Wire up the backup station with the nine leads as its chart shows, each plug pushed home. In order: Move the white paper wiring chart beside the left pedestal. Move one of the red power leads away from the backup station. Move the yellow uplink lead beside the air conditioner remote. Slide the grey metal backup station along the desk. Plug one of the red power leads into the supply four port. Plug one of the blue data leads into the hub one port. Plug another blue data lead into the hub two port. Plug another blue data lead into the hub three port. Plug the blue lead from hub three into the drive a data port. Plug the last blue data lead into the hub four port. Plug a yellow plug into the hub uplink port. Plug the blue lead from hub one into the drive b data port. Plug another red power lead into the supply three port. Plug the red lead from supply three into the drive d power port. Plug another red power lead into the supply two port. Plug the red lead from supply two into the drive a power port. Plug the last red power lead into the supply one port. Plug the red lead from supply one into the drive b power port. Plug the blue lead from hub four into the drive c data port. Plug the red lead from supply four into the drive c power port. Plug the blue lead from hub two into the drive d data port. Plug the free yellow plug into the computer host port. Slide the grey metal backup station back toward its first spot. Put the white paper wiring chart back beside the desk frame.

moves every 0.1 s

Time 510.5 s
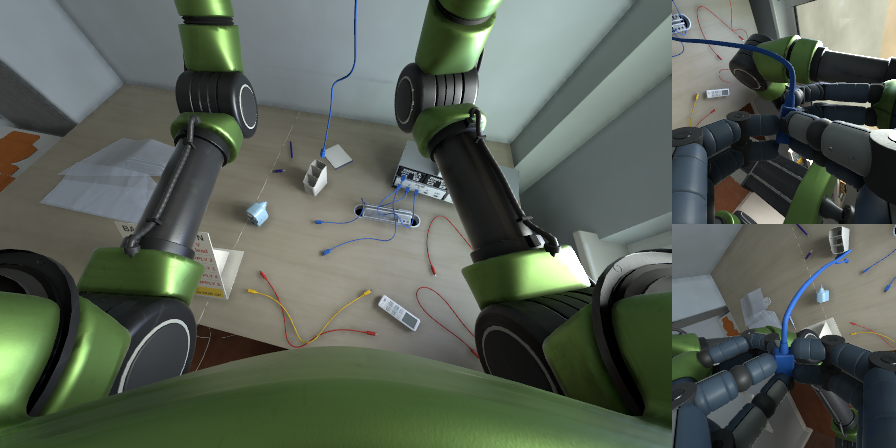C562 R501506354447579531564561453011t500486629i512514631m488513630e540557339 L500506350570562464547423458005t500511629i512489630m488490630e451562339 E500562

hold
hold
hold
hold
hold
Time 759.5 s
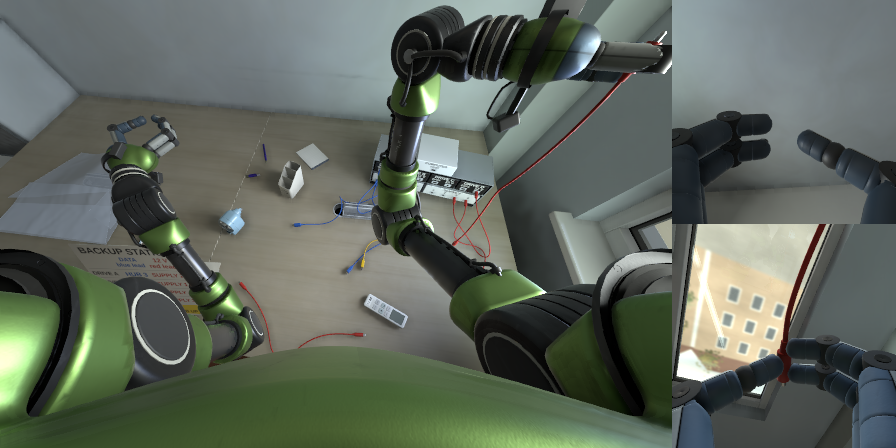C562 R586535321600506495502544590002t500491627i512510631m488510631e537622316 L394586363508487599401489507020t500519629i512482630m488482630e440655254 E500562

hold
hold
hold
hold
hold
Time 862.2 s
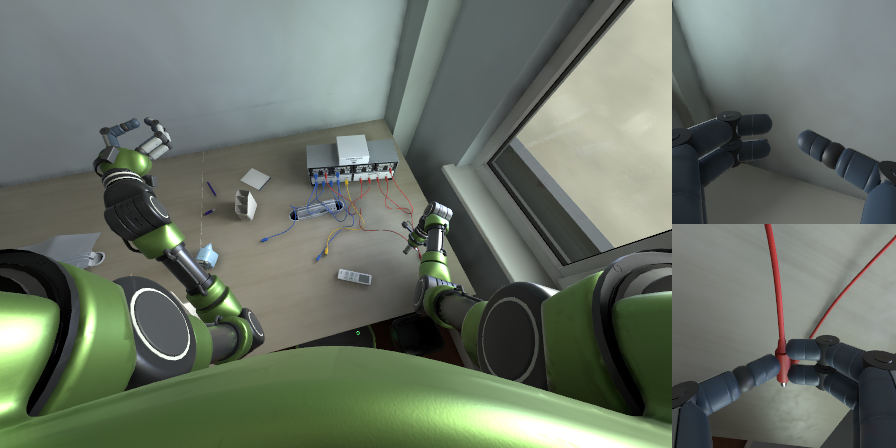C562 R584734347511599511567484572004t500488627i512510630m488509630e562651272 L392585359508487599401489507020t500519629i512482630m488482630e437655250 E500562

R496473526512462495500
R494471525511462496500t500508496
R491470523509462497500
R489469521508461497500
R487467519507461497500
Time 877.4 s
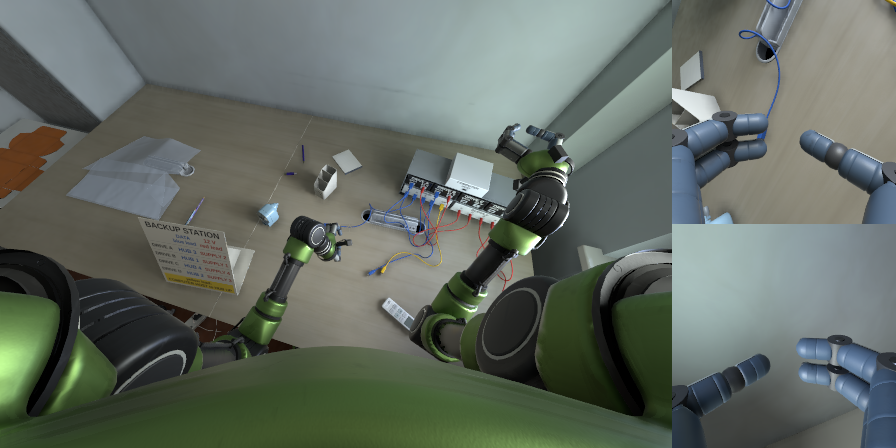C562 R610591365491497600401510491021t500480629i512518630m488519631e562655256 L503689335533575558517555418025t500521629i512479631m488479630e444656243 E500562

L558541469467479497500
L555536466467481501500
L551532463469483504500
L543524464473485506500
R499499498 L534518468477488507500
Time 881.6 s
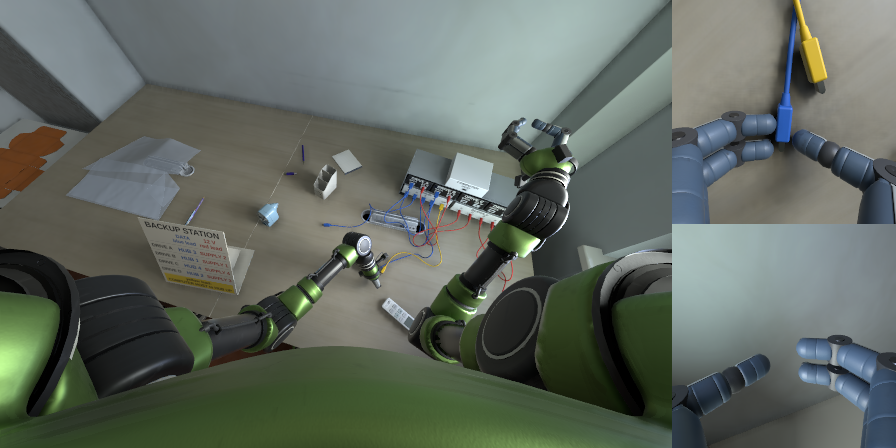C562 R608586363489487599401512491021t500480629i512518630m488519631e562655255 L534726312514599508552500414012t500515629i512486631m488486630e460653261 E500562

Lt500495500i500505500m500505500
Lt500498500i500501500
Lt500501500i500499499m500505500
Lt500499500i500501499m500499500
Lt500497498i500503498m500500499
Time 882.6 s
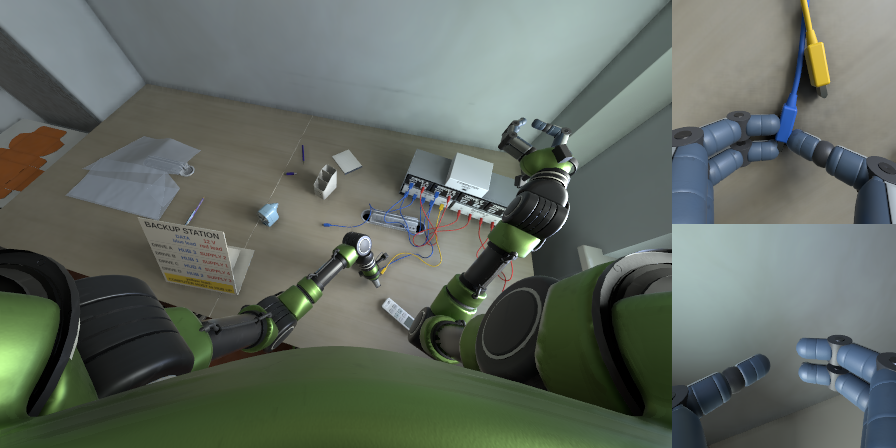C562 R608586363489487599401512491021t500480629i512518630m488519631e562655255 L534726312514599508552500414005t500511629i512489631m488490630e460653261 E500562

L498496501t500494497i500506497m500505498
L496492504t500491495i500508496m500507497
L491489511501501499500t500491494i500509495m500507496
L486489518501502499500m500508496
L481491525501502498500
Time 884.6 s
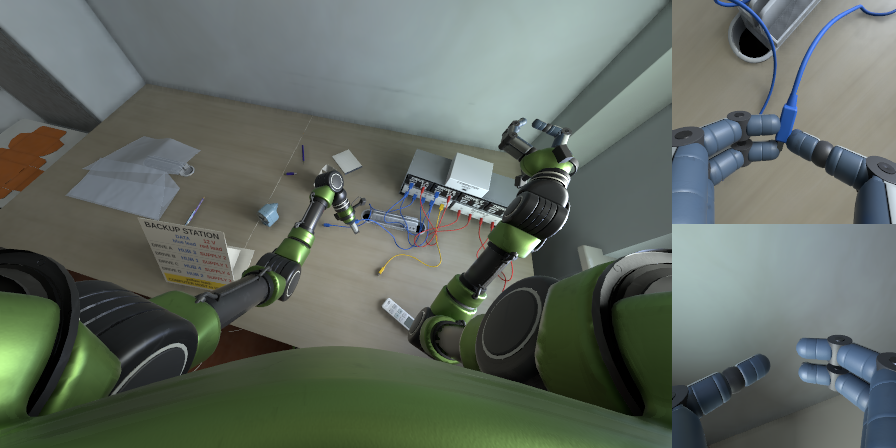C562 R608586363489487599401512491021t500480629i512518630m488519631e562655255 L517702358528595512540500408004t500510628i512489631m488490630e463644288 E500562

L515462507501503497500
L514464505501503497500
L513468504501502498500
L510473502501501498500
L506483501
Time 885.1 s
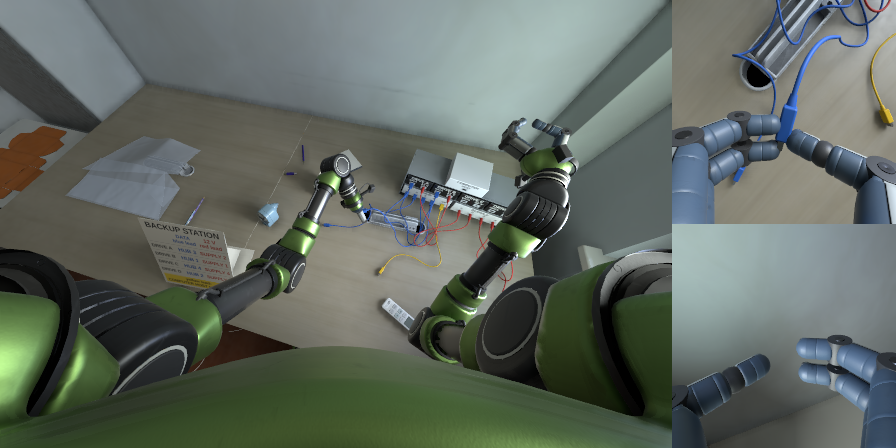C562 R608586363489487599401512491021t500480629i512518630m488519631e562655255 L524685362532594513536500407004t500510628i512489631m488490630e466641292 E500562

L502492500
hold
hold
hold
R497509498498499508500t500498500i500502500m500502499 L508497491500495494500
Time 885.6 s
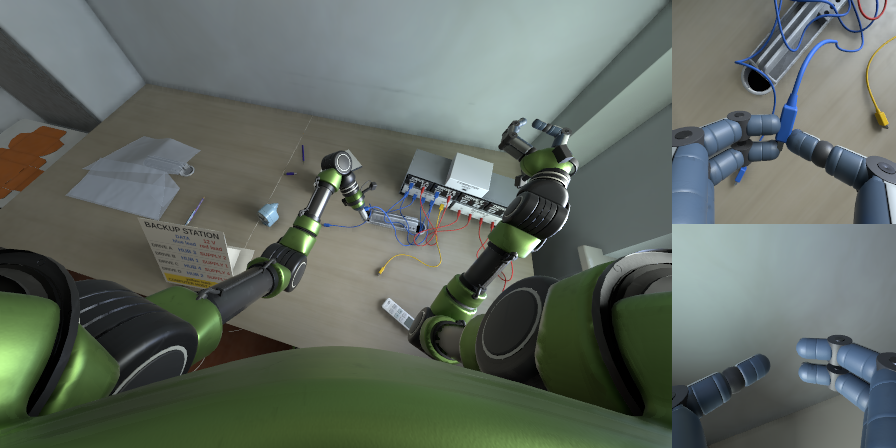C562 R608586363489487599401511491021t500480629i512518630m488519631e562655255 L525683362533593513537500407004t500510628i512489631m488490630e466640292 E500562

R496521497495499517500 L517494483498490488500
R494532494493499526500m500502500 L528489476494487481500
R492537492493499531500 L534483473490487477500
R491539491493500536500 L541481474485489476500
R490540491493502538500 L546481476481490477500
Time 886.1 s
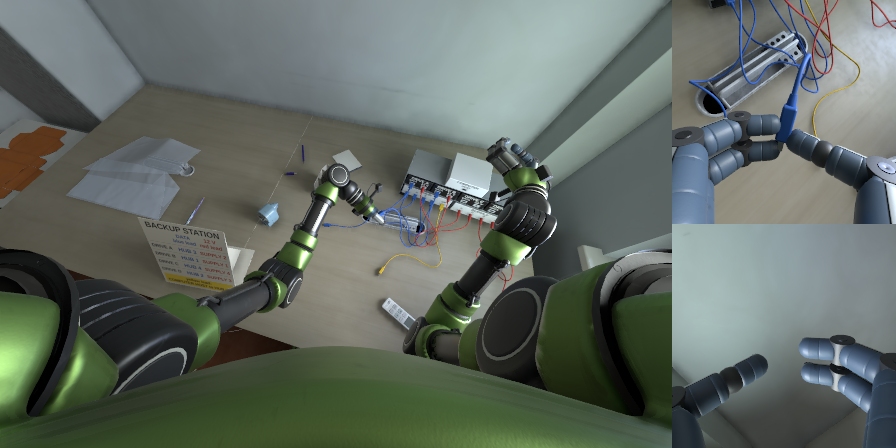C562 R606602361493493599407466491025t500478629i512520630m488521631e558656250 L541677352557581509549474417004t500510628i512489631m488490630e463646284 E500562

R490539490493503539500 L548487478479493483500
R489537490494504540500 L548493479479495489500
R489533490495505540500 L543499479483497495500
R488530490495507540500 L535503481487498499500
R488528491495507540500 L521502487492499500500
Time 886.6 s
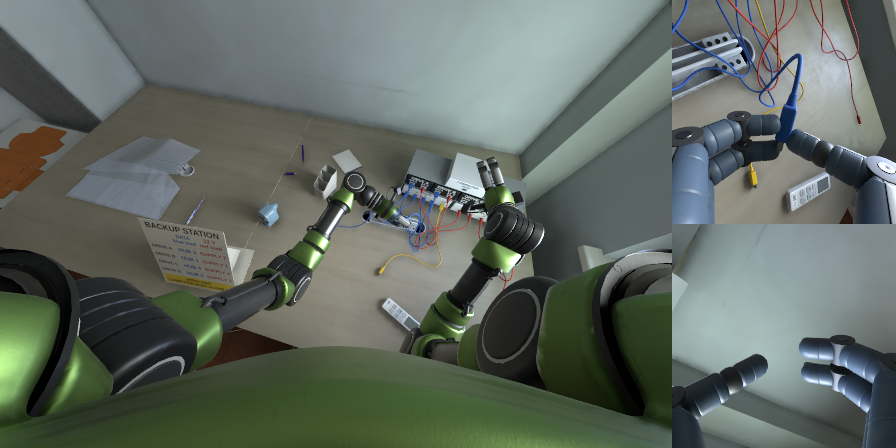C562 R601618357504500600445417502025t500478629i512520630m488521631e554656243 L560676343567574492550447431004t500510628i512489631m488490630e469643285 E500562

R487526492496508539500
R486524494496508539500 L501500498
R485523496496509539500
R484522497496509540500
R484521498495509540500 Lt500492496i500510494
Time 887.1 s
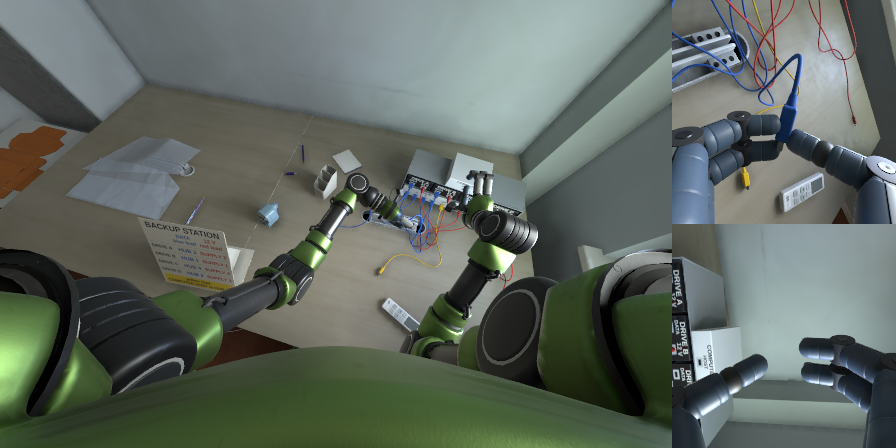C562 R596630355514512598505401512025t500478629i512520630m488521631e553655242 L562676342567574491550446433004t500510628i512489631m488490630e470643286 E500562

R484520498495508539500
R484519499494508539500
R483519500493508539500
R482519501492508539500
R482519500491508539500
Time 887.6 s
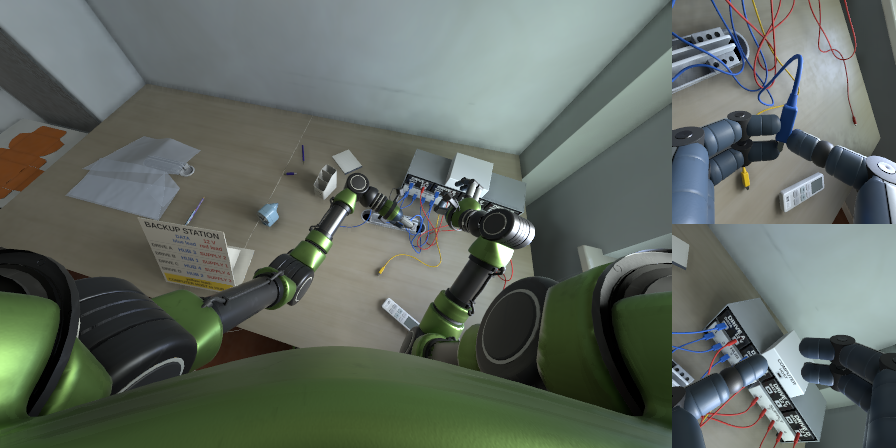C562 R589638355514530594558420516025t500478629i512520630m488521631e554656244 L562676342567574491550446432004t500510628i512489631m488490630e470643286 E500562

R482519500490507539500
R483519498488507538500
R483520497487506538500
R484519496486507537500
R485519494485506537500
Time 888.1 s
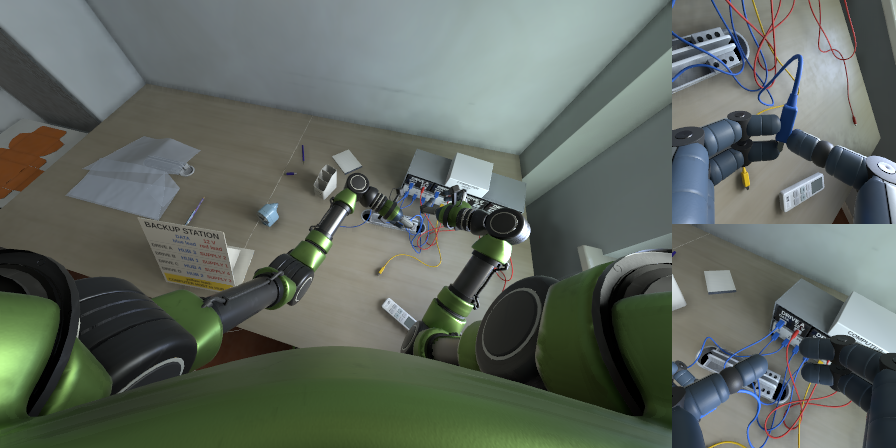C562 R581649354498554584596477517025t500478629i512520630m488521631e556656247 L562676342567574491550446432004t500510628i512489631m488490630e470643286 E500562

R486519492484506537500
R487519490483506537500
R488519488483506536500
R489518486482506536500
R490518484482505536500
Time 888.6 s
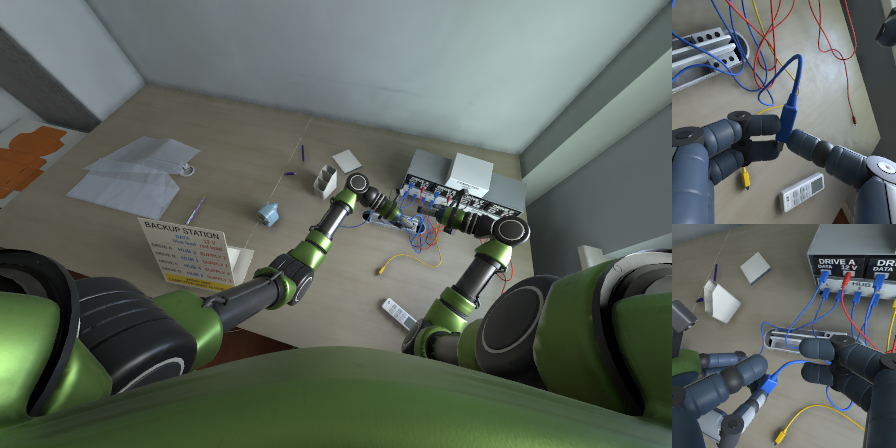C562 R575659349469566568593537506025t500478629i512520630m488521631e557656248 L562676342567574491550446432004t500510628i512489631m488490630e470643286 E500562

R491517482481505535500
R492516481482505533500
R494514481483504531500
R495512482485503528500
R496509485487503523500
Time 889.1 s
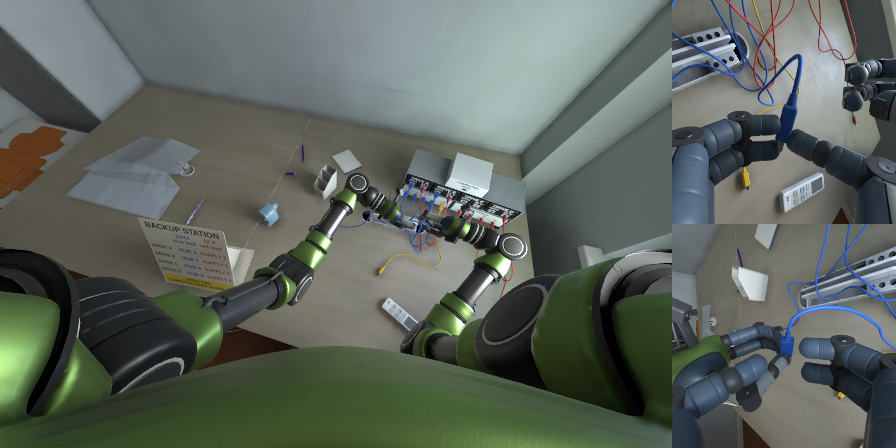C562 R571665341441561553564576485025t500478629i512520630m488521631e556656247 L562676342567574491550446432004t500510628i512489631m488490630e470643286 E500562

R497506490492502514500
hold
Lt500493497
R499499499500500500500
hold
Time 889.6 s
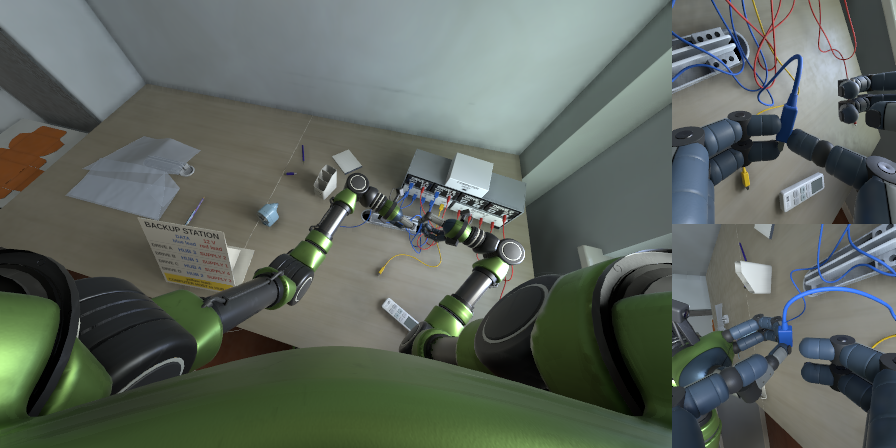C562 R571666339436558551557580480025t500478629i512520630m488521631e555656246 L562676342567574491550446432004t500511629i512489630m488490630e470643286 E500562

hold
R492505504501504497500
R485510508502508494500
R481514510502509493500
R483513509502508494500
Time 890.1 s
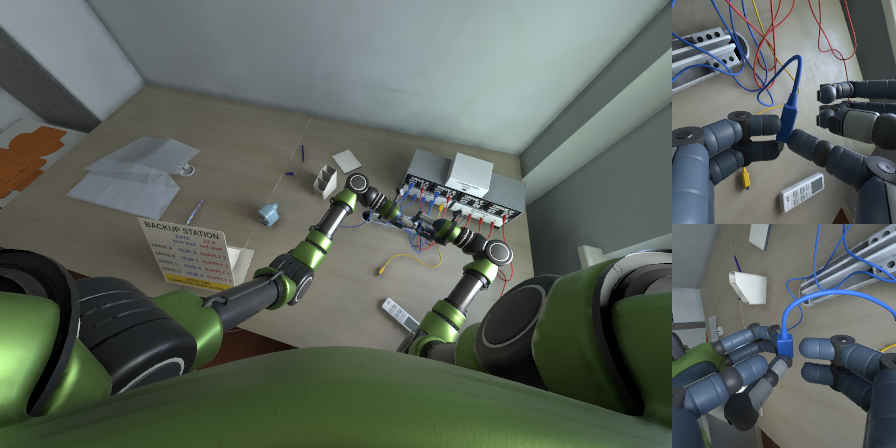C562 R567670342443560556559577477025t500478629i512520630m488521631e552655242 L562676342567574491550446432004t500511629i512489630m488490630e470643286 E500562

R487511508502505496500
R490509507
R493507506
R494505505
R497503503
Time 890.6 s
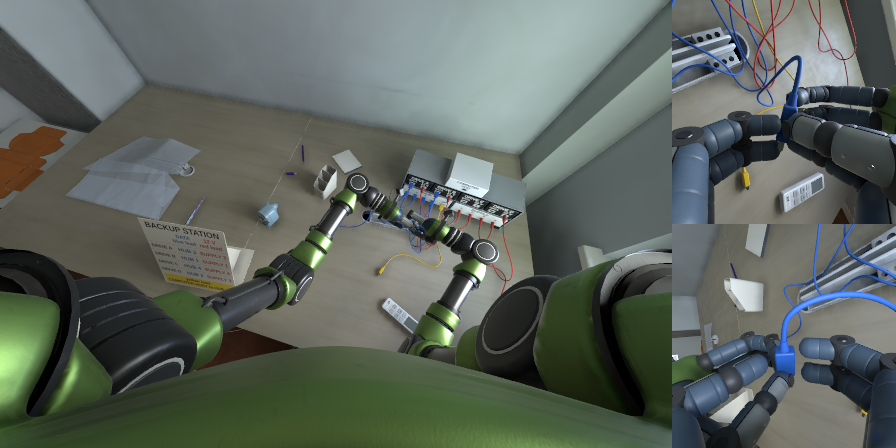C562 R563674345448561559561575475025t500478629i512520630m488521631e550655239 L562676342567574491550446432004t500511629i512489630m488490630e470643286 E500562

hold
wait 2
Rt500504500i500496500m500496500
Ri500495500m500495500
Rt500504500m500495500
Rt500504500i500495500m500495500
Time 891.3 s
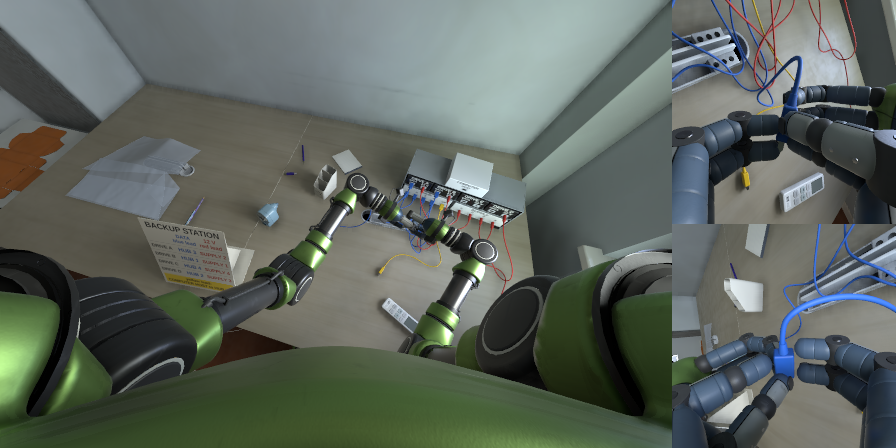C562 R563674346448561559561576475018t500482629i512517630m488517631e550655240 L562676342567574491550446432004t500511629i512489630m488490630e470643286 E500562

Rt500504500i500495500m500495500
Rt500504500i500495500m500495500
Rt500501499i500499499m500499499
R498499499t500503498i500498498m500498498
Rt500505496i500497497m500496497
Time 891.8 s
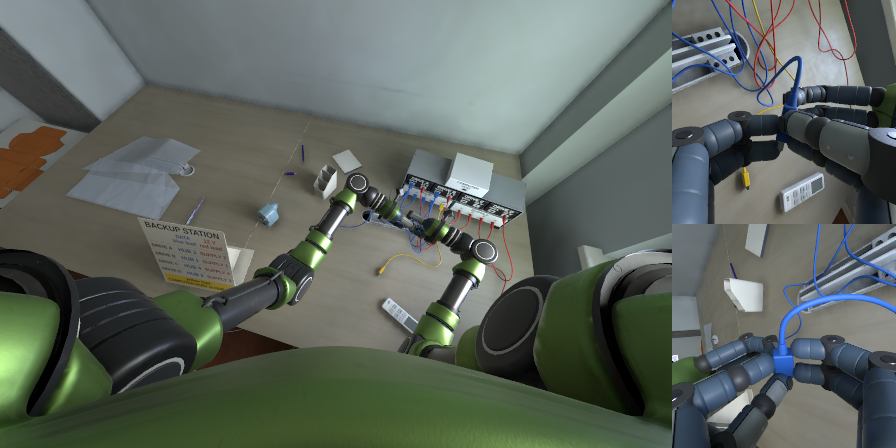C562 R563674346448561559561576475013t500484629i512514631m488514631e550655240 L562676342567574491550446432004t500511629i512489630m488490630e470643286 E500562

Ri500496498
Rt500505497
Rt500505498
hold
Ri500495498
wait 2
Rt500508496i500493497m500493497 Lt500496498i500505497m500504497
Rt500509495i500492496m500492496 Lt500500501i500501500m500501500
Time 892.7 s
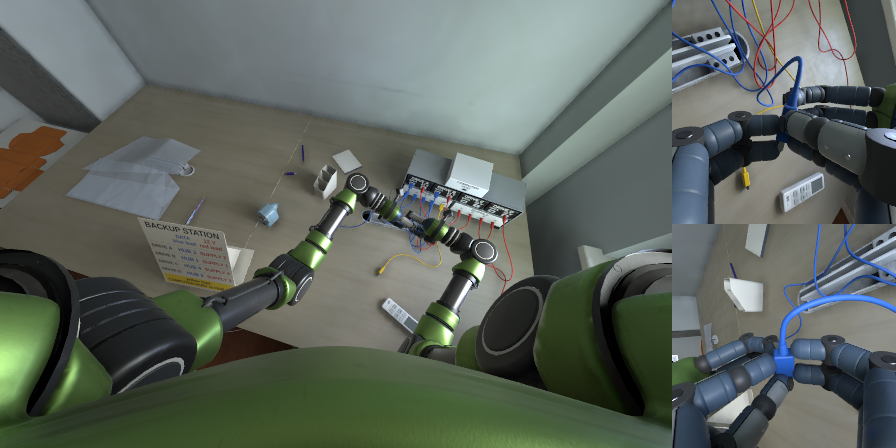C562 R563674346448561559561575475011t500486628i512514630m488514630e550655239 L562676342567574491550446432004t500511629i512489630m488490630e470643286 E500562

Lt500502500i500499500m500499500
Ri500491496m500491496 Lt500503500i500497500m500497500
Lt500504499i500496500m500496500
Lt500506500i500494500m500493500
Lt500505500
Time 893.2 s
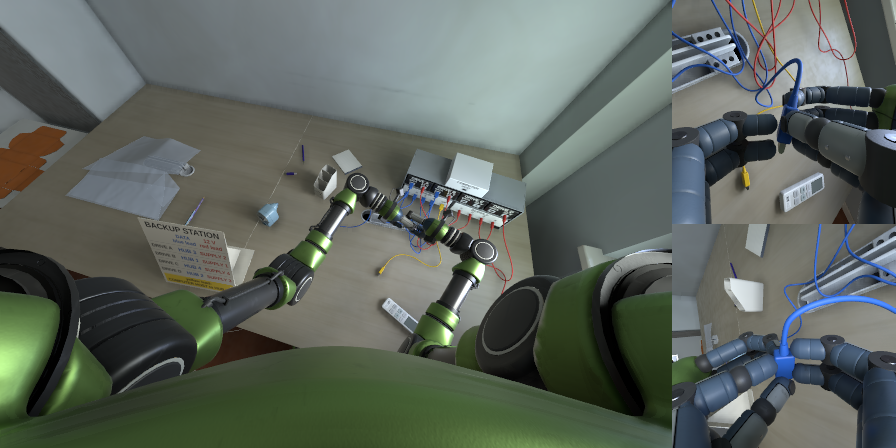C562 R563674346448561559561576476010t500486628i512513630m488513630e550655239 L562676342567574491550446432013t500516629i512485631m488486630e470643286 E500562

hold
Lm500498501
hold
L495495500
L488487501
L480480502502501501500
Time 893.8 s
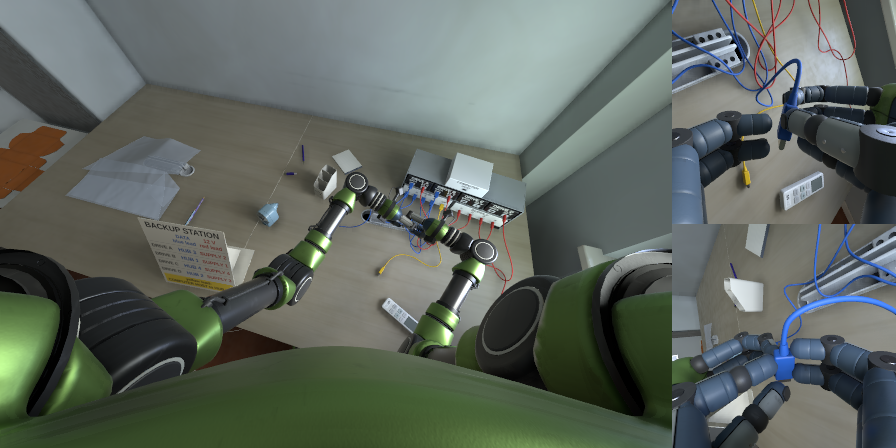C562 R563674346448561559561576475010t500486628i512513631m488513630e550655239 L560674343567574491550446432020t500519629i512482631m488482631e469643285 E500562

L473476503504501501500
L468479505510503502500
L464487507519505504500
R500499500502499496500 L460494510528508506500
R501499501507496490500 L455500512534510507500
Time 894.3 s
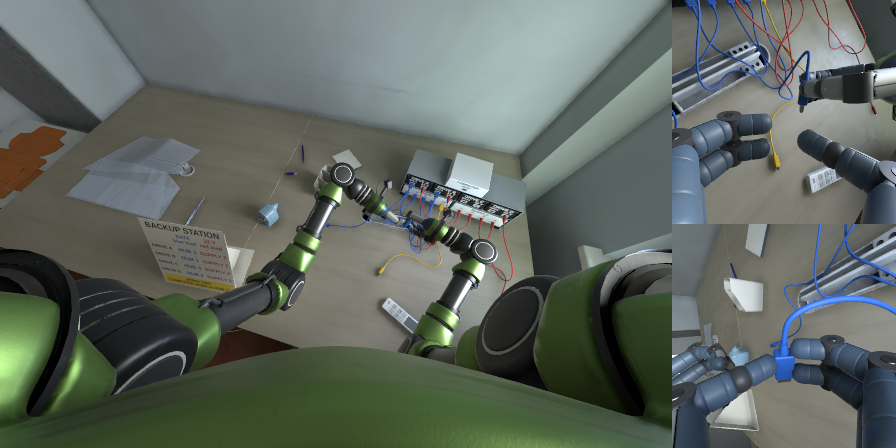C562 R563675346448561560562575476010t500486628i512513631m488513630e550655239 L546667346563578504548465420020t500519629i512482631m488482631e464646282 E500562

R503499503512492482500 L450500515538510508500
R506499506516489477500 L446498516539510509500
R510499508519488472500 L441494517540510510500
R515498510521487470500 L437490517540510510500
R520497511522487468500 L433485515540510510500
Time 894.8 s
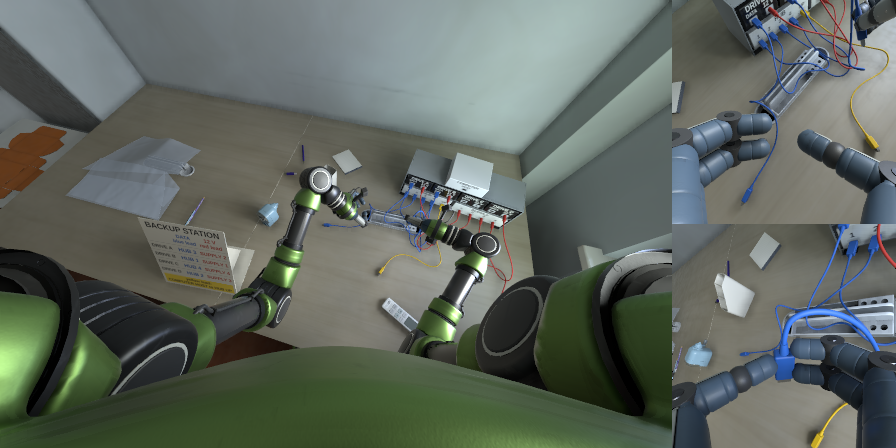C562 R567674349461561568586550504010t500486628i512513631m488513630e553655243 L521666354556572541535524410020t500519629i512482631m488482631e455651271 E500562

R524497512522487467500 L430481514540509511500
R527498513522486466500t500508496i500491494 L429476512540508512500
R530499514520486466500 L428472510540507513500
R533499514519485466500t500509495i500491496 L429468508540506514500
R535499513518485465500 L430465507539505516500
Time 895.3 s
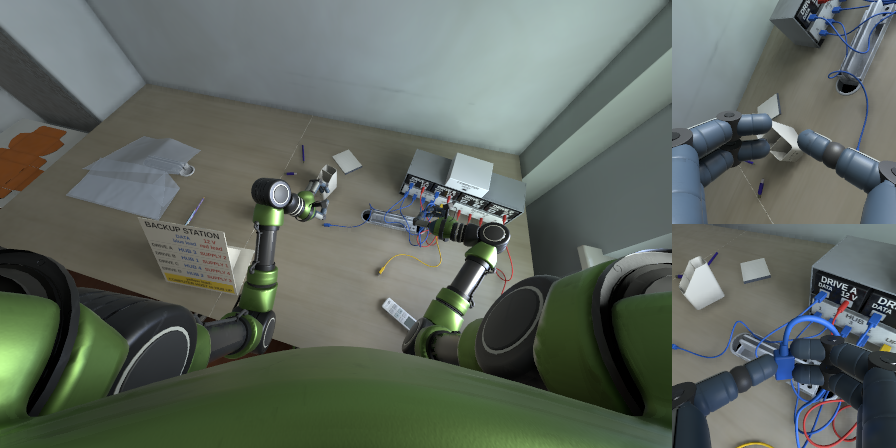C562 R580674356474553581594495533010t500486628i512513630m488513630e558656249 L489654360553546571514578439020t500519629i512482631m488482631e447655256 E500562

R537500512516484465500 L431463506539503519500
R537502512514483464500 L432461506538502522500
R537503511512482464500 L433460505536501524500
R537505510510481464500 L434459504534500526500
R537507509507479464500 L435458503532498529500
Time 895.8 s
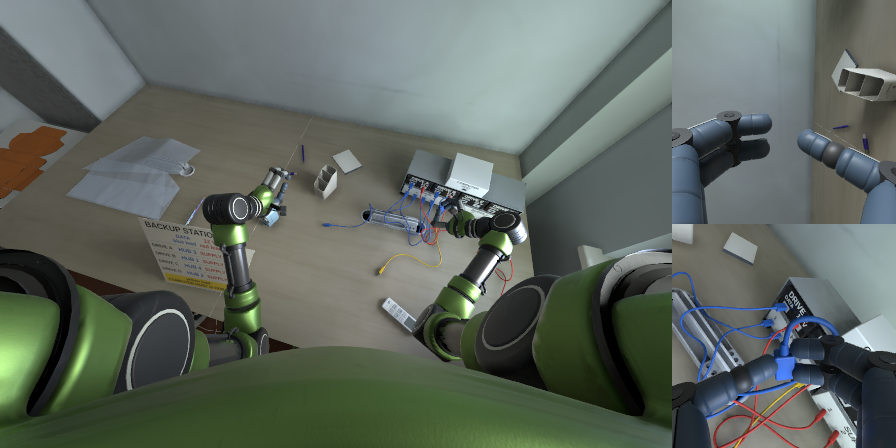C562 R597675362478546586564440548010t500487628i512513631m488513631e566654258 L458636363546517587481598491020t500519629i512482631m488482631e446656244 E500562

R536509508504478465500 L436458502531496531500
R534510507501477465500 L437458501528494533500
R532511506499476466500 L437457500526492534500
R529511505497474467500 L437456499524491535500
R527512505495473468500 L438456499522489536500
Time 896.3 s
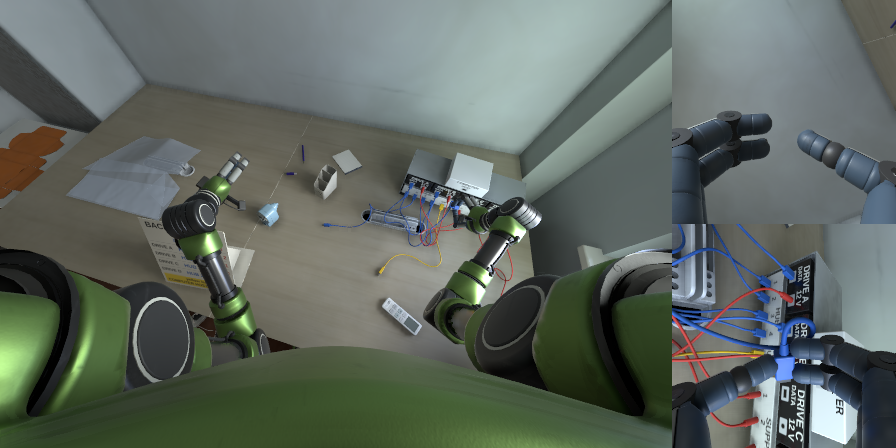C562 R612681366474556579504419559010t500487628i512513631m488513631e574652267 L430617364535500594435572524020t500519629i512482631m488482631e447656243 E500562

R525511504492473469500 L439455497520488537500
R524510505490473469500 L440454496518486537500
R522509505489472470500 L442454494516485537500
R519508506487472471500 L445454493514485535500
R517505507486472472500 L452457492511486532500
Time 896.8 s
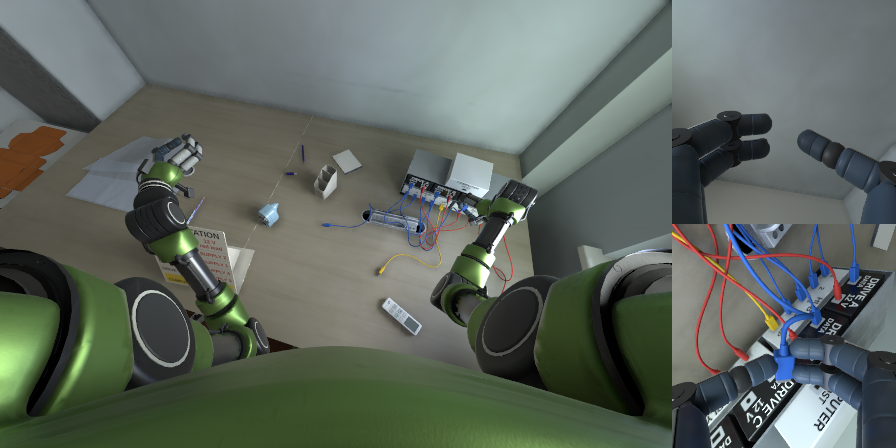C562 R624686368475578557443441556010t500487628i512513631m488513631e578648277 L403597362519492598404517520020t500519629i512482631m488482631e444656249 E500562

R515502508485472473500 L459462493509487527500
R512503509485473475500 L471472494507489519500
R509506509486476478500 L484485496
R507513508489481483500 L494494497502497504500
R504522505493488488500
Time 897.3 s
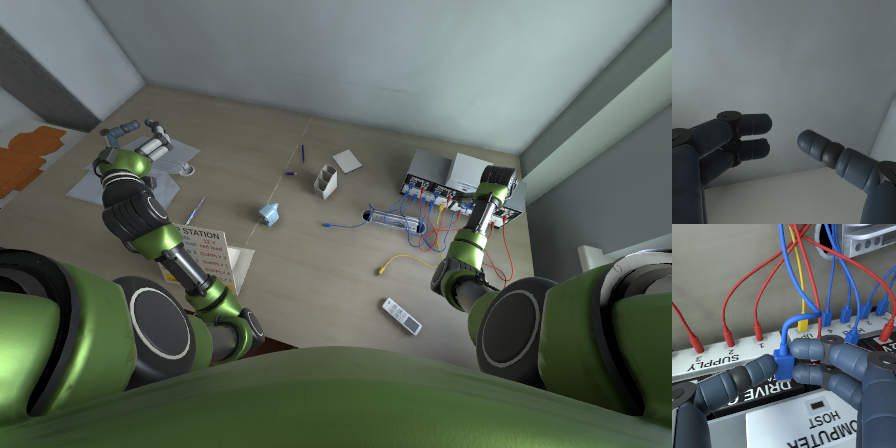C562 R630690371489595530408479534010t500487628i512513631m488513631e578644286 L392586360508487599401489507020t500519629i512482631m488482631e440655253 E500562

R502529503496494493500 L500499498501500500500
R500531500
R499524499500499499500
R500513499
R500504499
